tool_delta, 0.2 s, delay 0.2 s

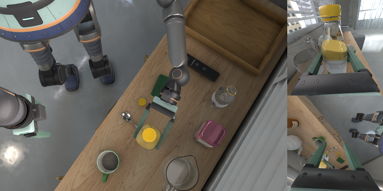R -259 691 85, 0 100 1, -19 -1 98, 59. L 11 860 45, -45 19 -87, -89 0 46, 68. Camera 1039, 0 98 22, 100 0 0

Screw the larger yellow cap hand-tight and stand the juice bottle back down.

R501501500 L466471500499501500494
